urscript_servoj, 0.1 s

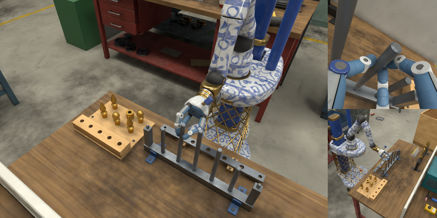R joints 0 28 2 134 7 -53 86, 621 -5 177, 94 -6 -32, -5 -100 2, 12, tips 0 -19 147, 10 7 144, -9 7 144. Torso joints 486. Base. Camera 1081 213 777, -61 -38 -69, -53 85 0
servoj([-0.0055, 0.4829, 0.0288, 2.3428, 0.1165, -0.9291, 1.4924])
rq_move(233)
set_thumb([0.000, -0.019, 0.147])
set_index([0.010, 0.007, 0.144])
set_middle([-0.009, 0.007, 0.144])
set_torso([0.486])
set_base([0.000, 0.000, 0.0000])

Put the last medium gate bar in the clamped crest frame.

servoj([-0.0023, 0.4927, 0.0293, 2.3357, 0.1129, -0.9225, 1.4948])
rq_move(255)
set_thumb([0.000, 0.000, 0.137])
set_index([0.009, -0.003, 0.141])
set_middle([-0.008, -0.005, 0.140])
